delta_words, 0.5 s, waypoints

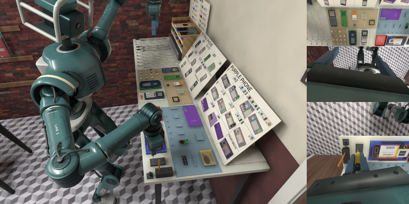R -16 675 482, 0 100 0, -34 0 94, 13. L 3 375 1028, 0 100 0, -11 0 -99, 110. Base. Camera 776, -1 65 76, 100 2 0

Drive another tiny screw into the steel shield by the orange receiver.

R left 1 down 5 near 3 ccw 25 close 13 L right 0 B500500500
